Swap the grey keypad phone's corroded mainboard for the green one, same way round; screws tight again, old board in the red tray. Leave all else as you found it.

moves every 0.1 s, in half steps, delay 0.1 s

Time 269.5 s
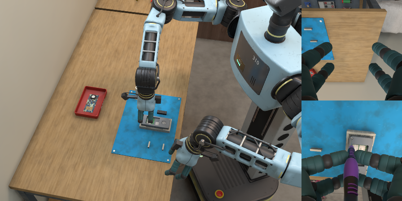C552 R493766437500600500529500596003t518490607i519509607m481505609r481495609e509694510 L517741374466594506482500402058t519537631i519464631m481463631r481536631e606689339

R484504483500658498500
R483504487500658498500
R479504494500658500500
R478504498500660500500
R476504504500660500500
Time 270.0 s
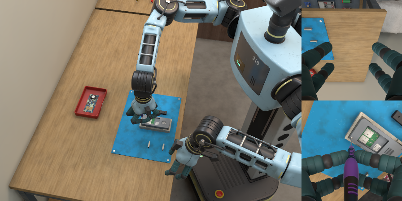C552 R490766434500600500598500518003t518490607i519509607m481505609r481495609e510692505 L517741374466594506482500402058t519537631i519464631m481463631r481536631e606689339

R477504508498658500500
R479504514498658500500
R481504518498658500500e502484502
R486504523500658500500
R490504523500650500500
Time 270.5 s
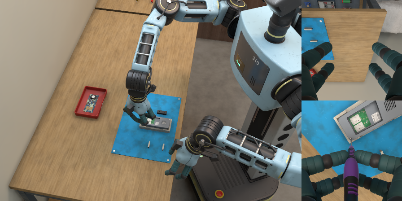C552 R486766435500600500561500421003t518490607i519509607m481505609r481495609e510690505 L517740374465594506482500402058t519537631i519464631m481463631r481536631e606689339

R496504518500610500500
R497504512500564500500
hold
hold
hold
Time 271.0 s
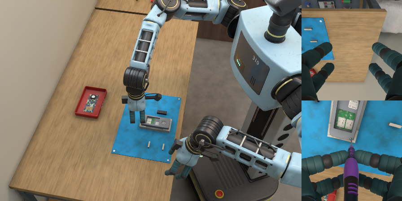C552 R484766438500600500506500400003t518490607i519509607m481505609r481495609e511688506 L517741374466594506482500402058t519537631i519464631m481463631r481536631e606689339

hold
hold
hold
R502496504
R502490504500496502500
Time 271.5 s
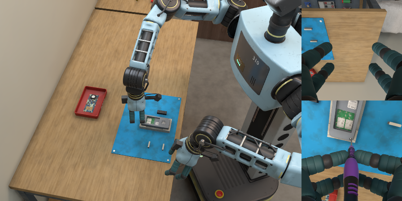C552 R484766438500600500505500400003t518490607i519509607m481505609r481495609e511688506 L517741374466594506482500402058t519537631i519464631m481463631r481536631e606689339

R502488502500486502500
R502490498500468502500
R505492491500428500500
R509496485500390500500
R513496483500364500500
